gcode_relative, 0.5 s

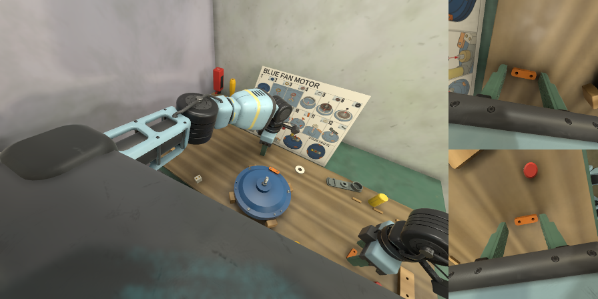R 341 -268 46, -1 0 -100, -92 39 1, 53. L 601 85 34, -1 1 -100, -100 2 1, 53. Base. Camera 110 35 576, 57 30 -77, 46 -89 0

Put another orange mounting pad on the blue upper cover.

T2 G91 G1 X-0.1 Y-0.1 Z-1.8 A0.2 B-0.4 C0.0 S35.1
